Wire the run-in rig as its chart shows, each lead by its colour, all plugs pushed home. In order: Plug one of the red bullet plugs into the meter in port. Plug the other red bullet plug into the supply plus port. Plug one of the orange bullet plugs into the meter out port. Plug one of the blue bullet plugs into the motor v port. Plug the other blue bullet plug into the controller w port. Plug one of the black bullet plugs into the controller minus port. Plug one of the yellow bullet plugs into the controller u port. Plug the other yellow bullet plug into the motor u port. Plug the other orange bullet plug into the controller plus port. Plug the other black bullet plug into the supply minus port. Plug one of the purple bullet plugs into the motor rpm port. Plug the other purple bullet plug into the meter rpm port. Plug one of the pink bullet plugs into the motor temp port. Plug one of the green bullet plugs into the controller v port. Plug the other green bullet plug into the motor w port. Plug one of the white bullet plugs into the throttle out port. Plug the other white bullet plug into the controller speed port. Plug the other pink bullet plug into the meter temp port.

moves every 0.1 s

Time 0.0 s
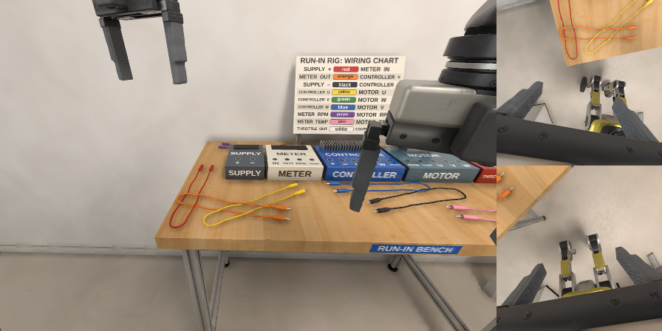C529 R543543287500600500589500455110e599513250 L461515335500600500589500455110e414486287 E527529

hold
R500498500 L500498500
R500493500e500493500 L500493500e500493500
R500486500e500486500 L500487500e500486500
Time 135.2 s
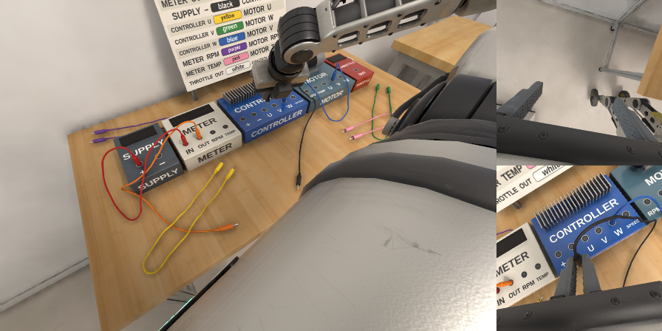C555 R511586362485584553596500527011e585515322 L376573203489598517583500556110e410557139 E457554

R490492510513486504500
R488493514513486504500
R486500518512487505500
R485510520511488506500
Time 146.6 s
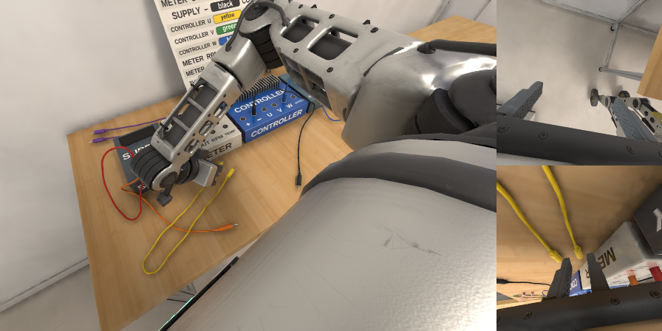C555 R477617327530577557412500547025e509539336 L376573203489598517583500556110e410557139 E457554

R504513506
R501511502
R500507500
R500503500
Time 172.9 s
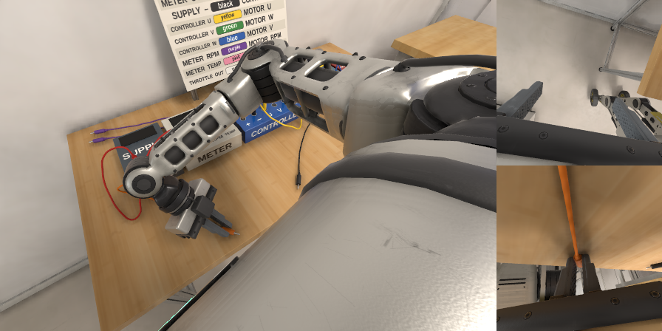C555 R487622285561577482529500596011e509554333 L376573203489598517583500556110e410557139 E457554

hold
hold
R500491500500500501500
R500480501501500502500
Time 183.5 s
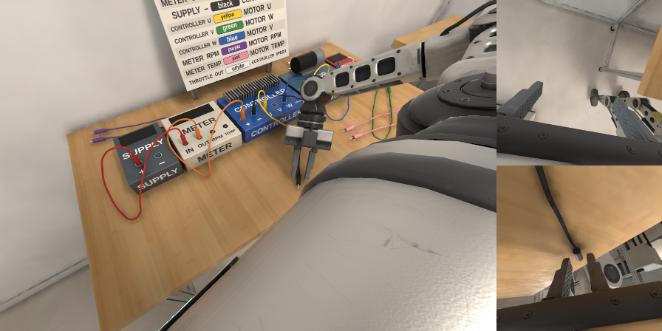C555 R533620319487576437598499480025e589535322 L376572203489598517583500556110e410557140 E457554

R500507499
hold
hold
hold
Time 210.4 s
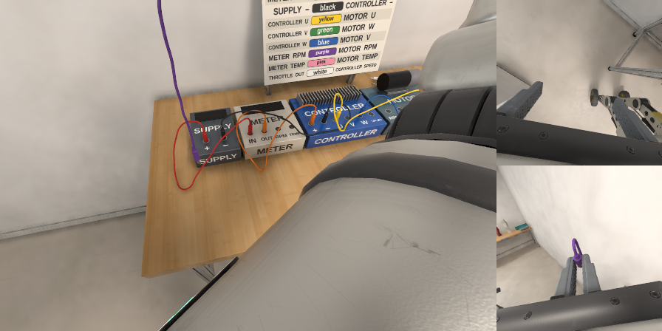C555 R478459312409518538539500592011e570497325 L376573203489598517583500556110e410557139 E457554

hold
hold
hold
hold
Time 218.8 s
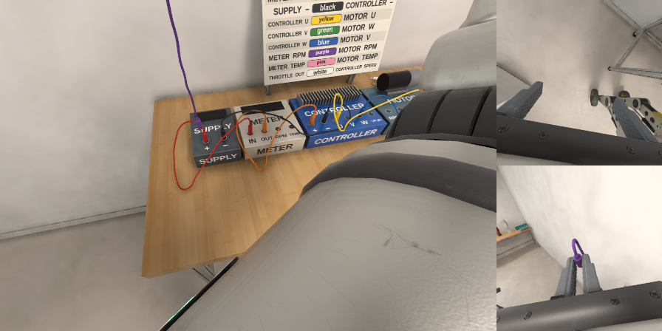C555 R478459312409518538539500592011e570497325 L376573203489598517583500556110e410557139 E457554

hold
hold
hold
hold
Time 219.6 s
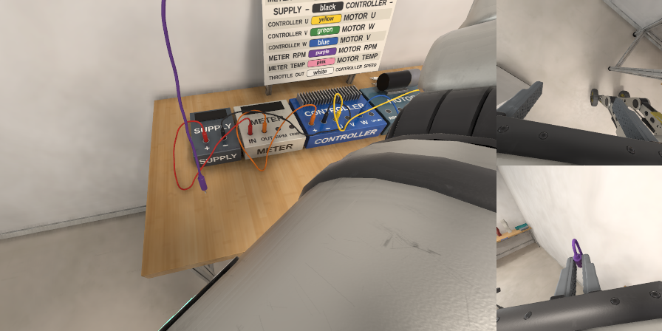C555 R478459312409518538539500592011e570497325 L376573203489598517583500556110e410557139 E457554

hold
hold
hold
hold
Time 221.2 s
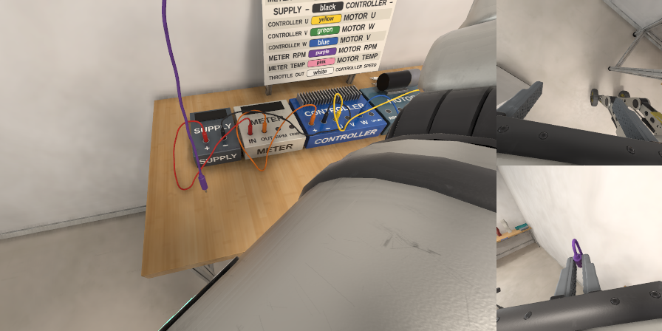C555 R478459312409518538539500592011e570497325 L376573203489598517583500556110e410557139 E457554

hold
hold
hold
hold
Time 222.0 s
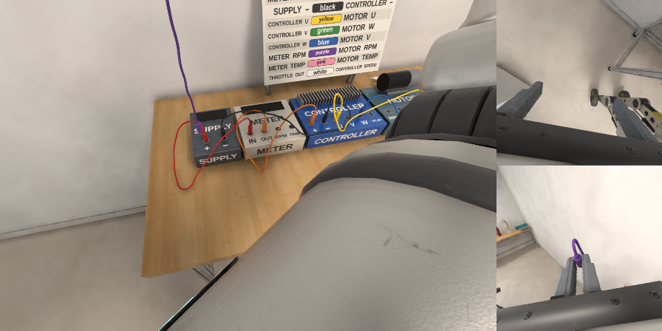C555 R478459312409518538539500592011e570497325 L376573203489598517583500556110e410557139 E457554

hold
hold
hold
hold
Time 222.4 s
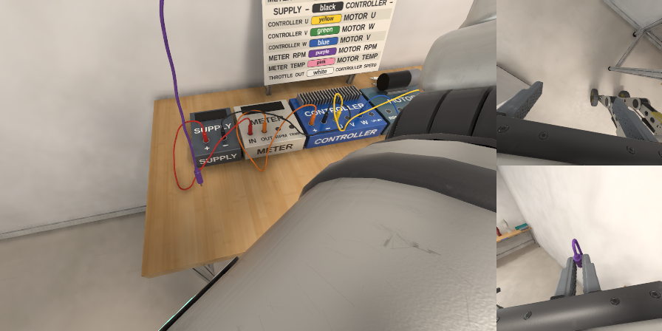C555 R478459312409518538539500592011e570497325 L376573203489598517583500556110e410557139 E457554

hold
hold
hold
hold
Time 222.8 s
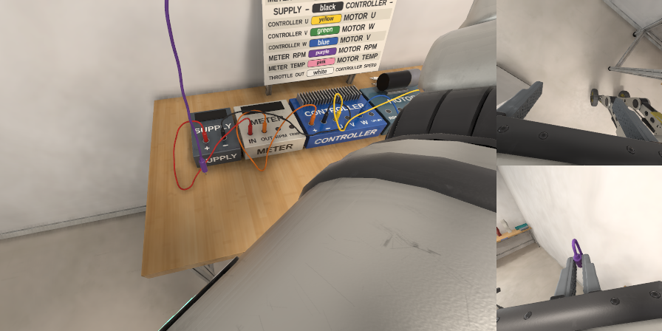C555 R478459312409518538539500592011e570497325 L376573203489598517583500556110e410557139 E457554

hold
hold
hold
hold
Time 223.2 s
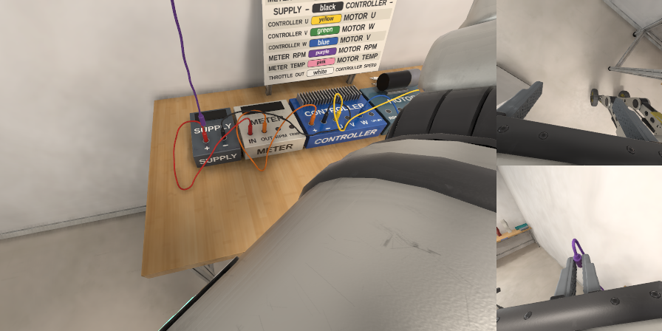C555 R478459312409518538539500592011e570497325 L376573203489598517583500556110e410557139 E457554

hold
hold
hold
hold
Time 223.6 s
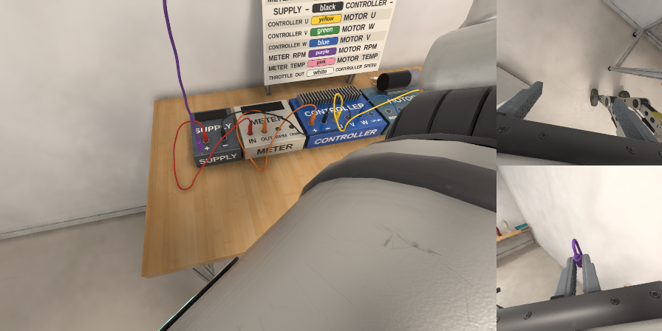C555 R478459312409518538539500592011e570497325 L376573203489598517583500556110e410557139 E457554

hold
hold
hold
hold
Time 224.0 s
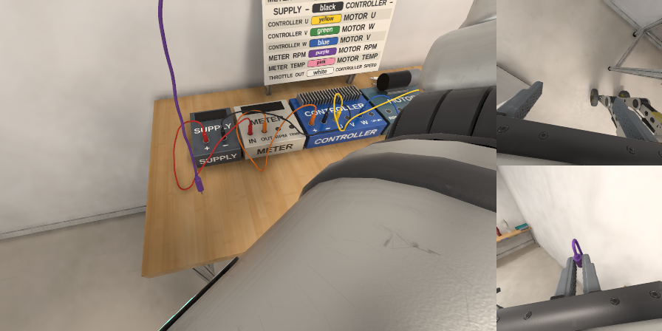C555 R478459312409518538539500592011e570497325 L376573203489598517583500556110e410557139 E457554

hold
hold
R499510498500498500500e507505499
R498521496500496499500
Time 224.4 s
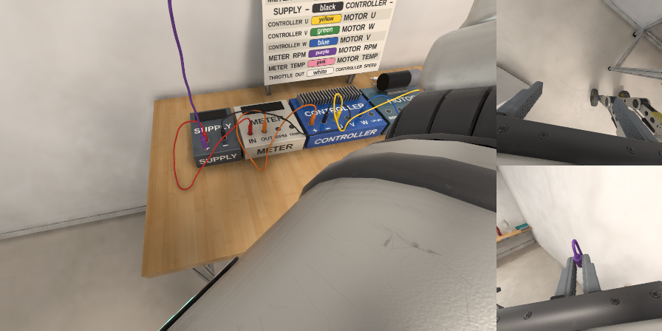C555 R477461312409518537538500593011e571497325 L376573203489598517583500556110e410557139 E457554

R498531495500494498500
R497537494499493498500
R497540493499492498500
R497540492499492497500
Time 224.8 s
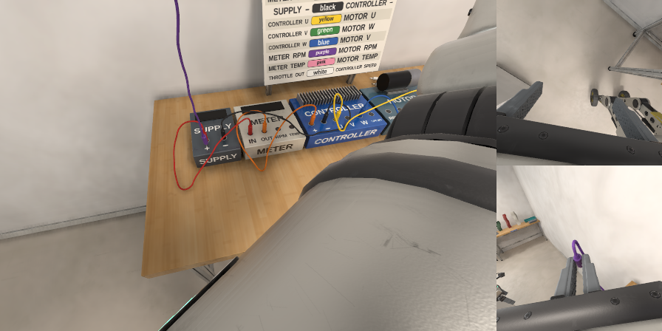C555 R476473310407520530530500595011e576507326 L376573203489598517583500556110e410557139 E457554

R497540492499492497500
R498541493499492497500
R502542497500493497500
R509541503500494497500
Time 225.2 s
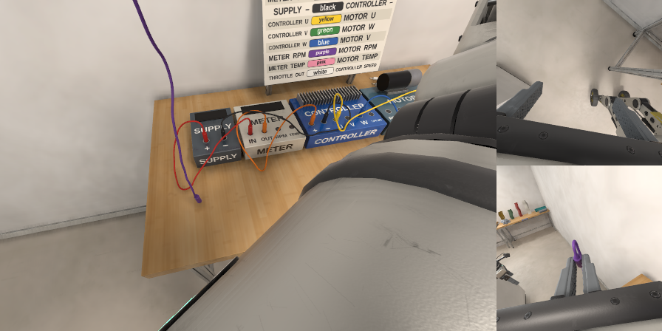C555 R476493307405525517518500598011e583518325 L376573203489598517583500556110e410557139 E457554

R521536513499496496500
R531531523499498495500
R537527529499499495500e529540467
R539525531499499494500e524537468
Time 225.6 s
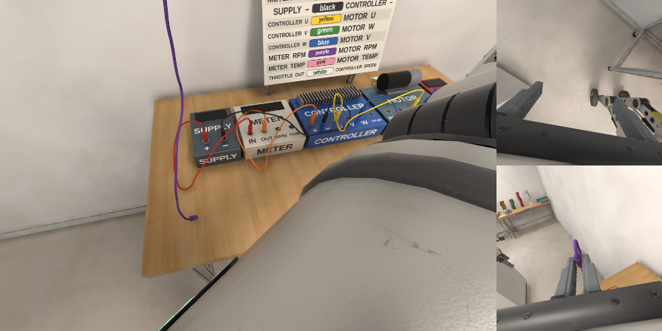C555 R487507315406530513514500599011e596534314 L376573203489598517583500556110e410557139 E457554

R539524531500500494500e518533470
R540525530500501494500e514528470
R541525528500502495500e511527471
R542526526500503495500
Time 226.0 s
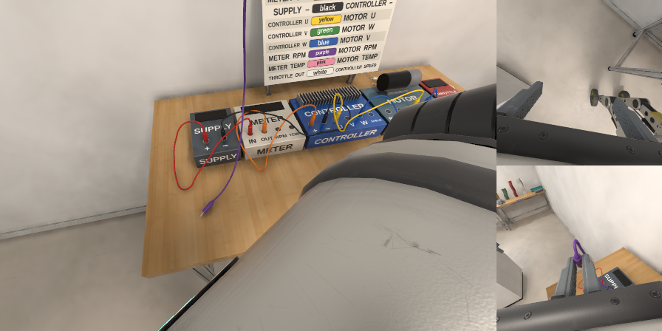C555 R505518328408537513514500599011e603548301 L376573203489598517583500556110e410557139 E457554

R542527524499505494500
R543527523499506494500
R545527520499507495500e503519472
R546528518499508495500e501519473
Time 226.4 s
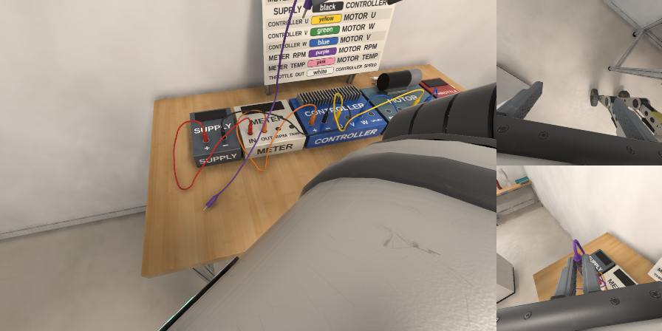C555 R521528336412543519521500598011e605556288 L376573203489598517583500556110e410557139 E457554

R546529515499509495500
R547529513499510495500
R548529512498511495500
R547529512498511496500e498511475
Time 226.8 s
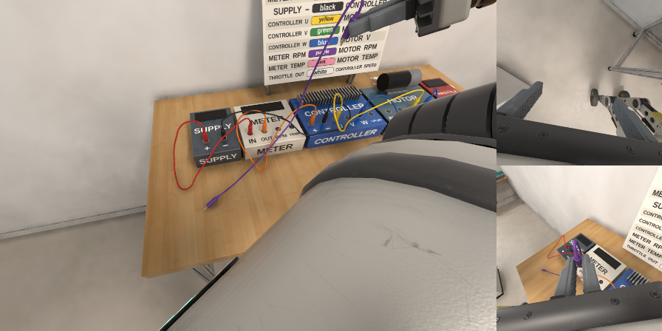C555 R544542343419550531536500593011e605562275 L376573203489598517583500556110e410557139 E457554

R547529512498511496500e497510478
R547528513498510496500e497507482
R547528513498510496500e498504485
R547529514499510497500e498504489
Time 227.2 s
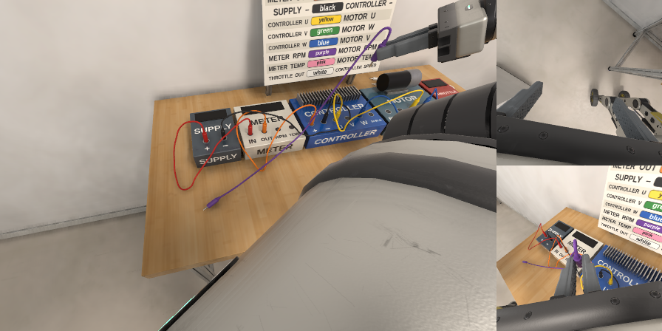C555 R564554348427555541549500587011e604566267 L376573203489598517583500556110e410557139 E457554

R546529515499509497500e499502493
R546528517498508497500e500500498
R545528517498508497500e500500502
R545528518499508498500
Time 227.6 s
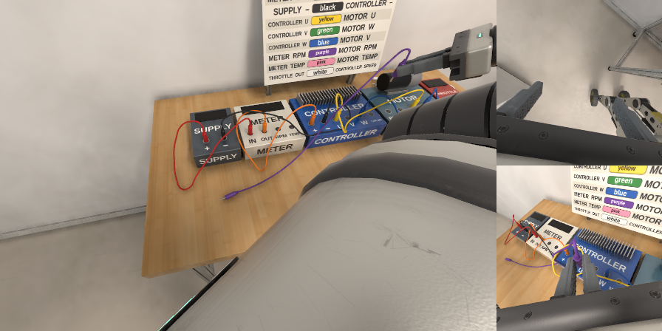C555 R584567355435558548560500580011e604566266 L376573203489598517583500556110e410557139 E457554

R545528519499508498500
R545528520499508498500
R544527521499508498500
R539526525499509498500
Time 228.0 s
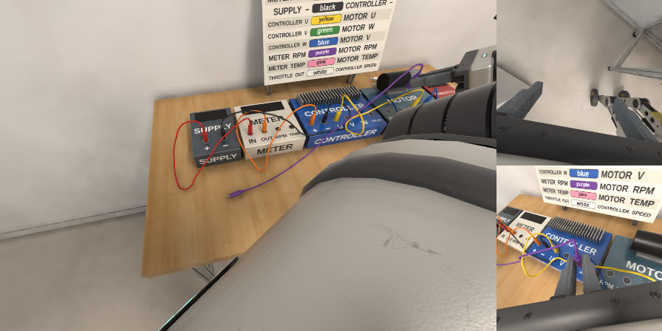C555 R603579363442561554568500573011e604565271 L376573203489598517583500556110e410557139 E457554

R523524530498511498500
R508524533498511498500
R500530523499509498500
R499536509
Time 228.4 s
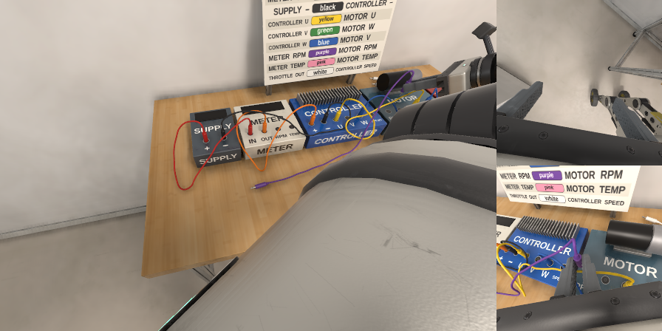C555 R610590375451564560578500563011e603565278 L376573203489598517583500556110e410557139 E457554

R500533501500503500500
R500524500500502500500
R499512501
hold
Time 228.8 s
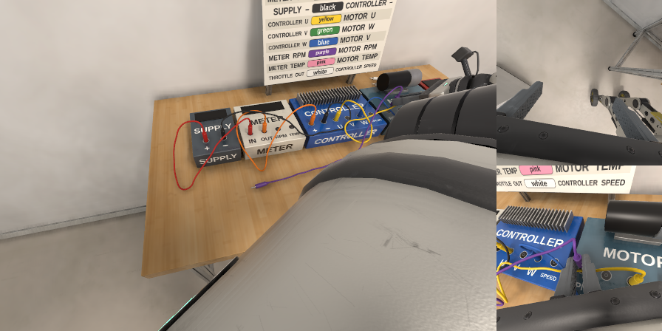C555 R610601375453564561579500561011e601569278 L376573203489598517583500556110e410557139 E457554

hold
hold
hold
hold
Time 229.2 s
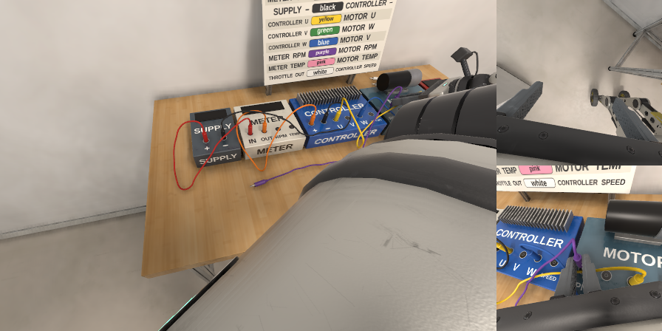C555 R610601375453564561579500561011e601569278 L376573203489598517583500556110e410557139 E457554

hold
hold
hold
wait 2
R500501499
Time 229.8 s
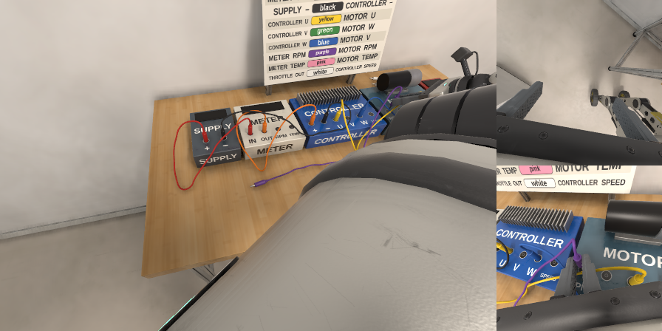C555 R609601375453564561579500561011e601569278 L376573203489598517583500556110e410557139 E457554

R501503499
R502505499
R501505499
R500505500
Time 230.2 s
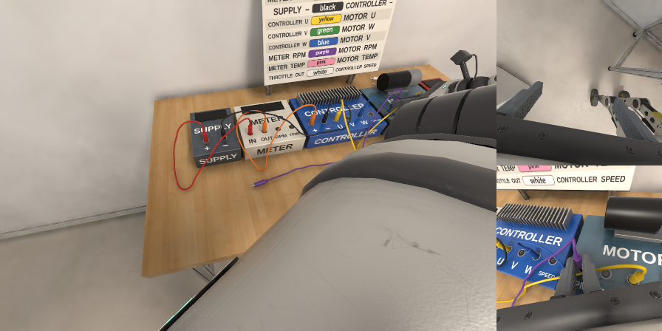C555 R610603375453564561579500561011e601570278 L376573203489598517583500556110e410557139 E457554

R500506500
R500506500
R500506500
R500507500
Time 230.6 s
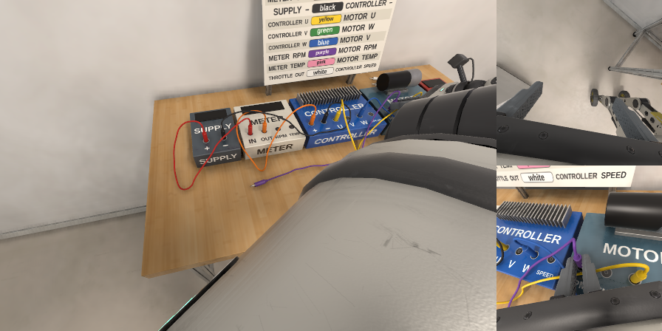C555 R610605375453563561579500561011e600571278 L376573203489598517583500556110e410557140 E457554

R500508500
R500508500
R500510500
R500511500
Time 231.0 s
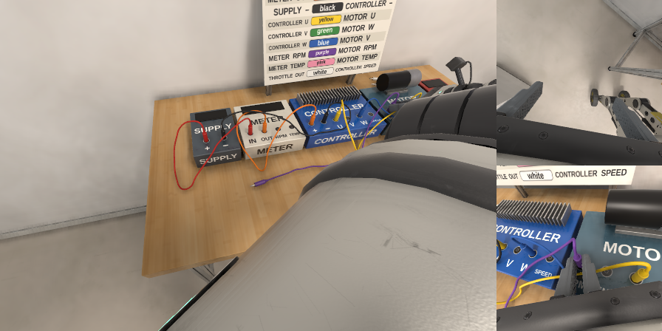C555 R610606375453563562579500561011e600571279 L376573203489598517583500556110e410557140 E457554

R500512500
R500512500
R500514500
R500516500
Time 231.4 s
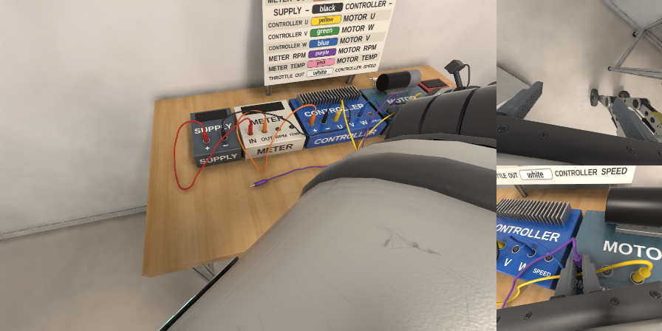C555 R610607375452562563579499561011e600572279 L376573203489598517583499556110e410557140 E457554

R500519500
R501502502499500500500
hold
hold
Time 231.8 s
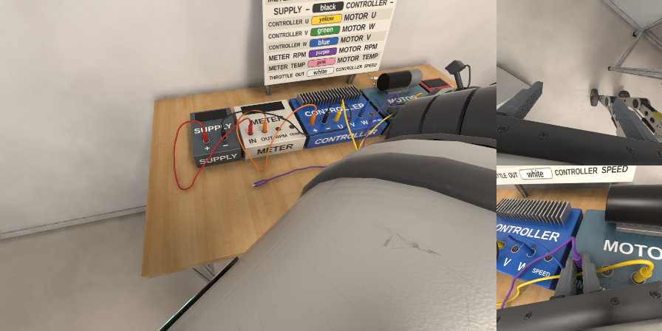C555 R610607374451562562579501561011e599572279 L376573203489598516583500556110e410557139 E457554

hold
hold
hold
R500500500500500500500
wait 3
R500500500500500500514
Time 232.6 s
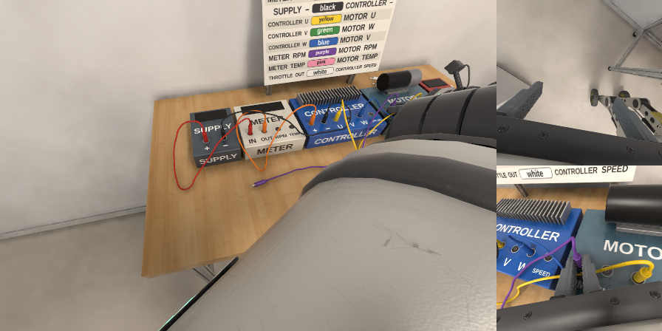C555 R610608375452562562579500561011e599572279 L376573203489598517583500556110e410557139 E457554

hold
hold
hold
R502498499
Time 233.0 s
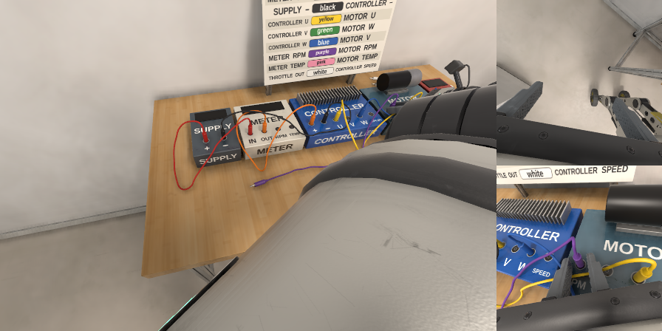C555 R610608375452562562579500561025e599572279 L376573203489598517583500556110e410557139 E457554

R505492496501500499500
R508485491
R511478485499501499500
R512472482497500498500
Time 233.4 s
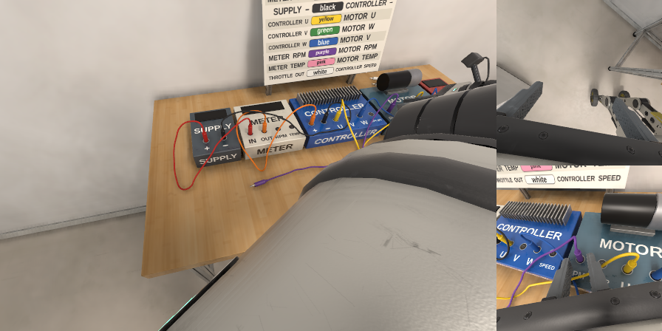C555 R614600370453563562579499561025e601570275 L376573203489598517583500556110e410557139 E457554

R510468481493500495500
R507468481490500493500
R505470483490500492500
R504475486491500493500
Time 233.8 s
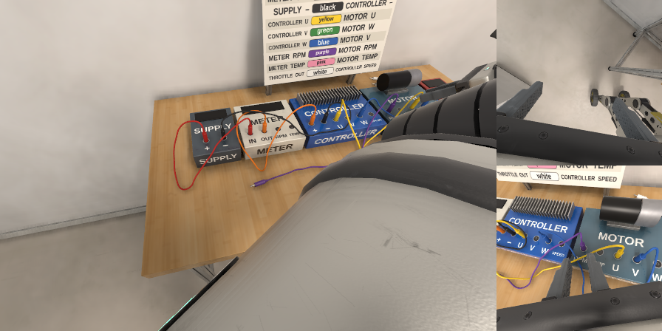C555 R617588363459574554579499561025e607560270 L376573203489598517583500556110e410557139 E457554

R503482490493500495500
R501488494496500497500
hold
hold
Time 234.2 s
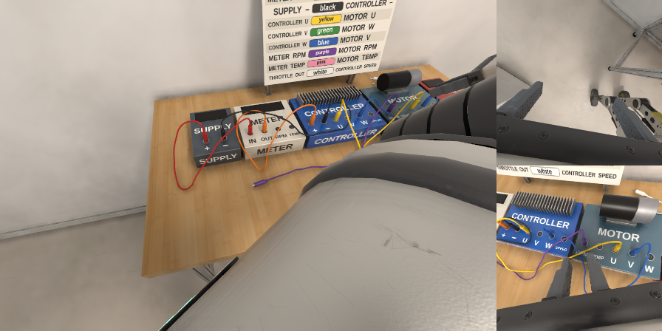C555 R617582360464579549579499561025e609555269 L376573203489598517583500556110e410557139 E457554

hold
hold
R500500500
B500500494
B500500481
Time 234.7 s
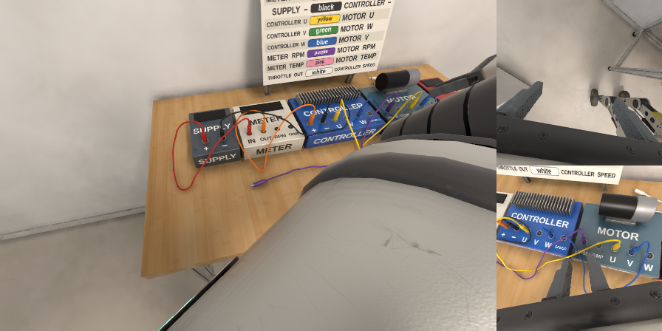C555 R617582360463579549579499561025e608555270 L376573203489598517583500556110e411557139 E457554

R501500499 B500500466
L500500501 B500500452
R502500499 B500500440
L500500501 B500500432
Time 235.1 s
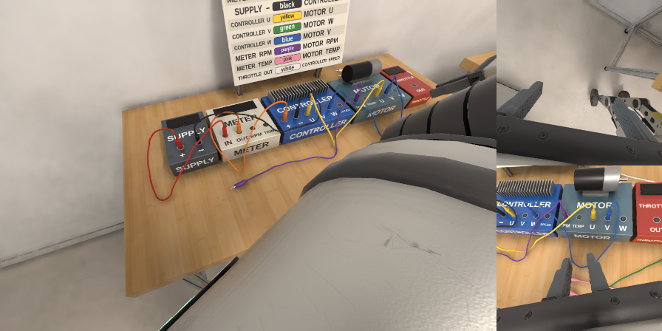C555 R618582360463579549579499561025e607555272 L376573203489598516583500556110e412557137 E457554

B500500428
B500500428
B500500431
B500500438
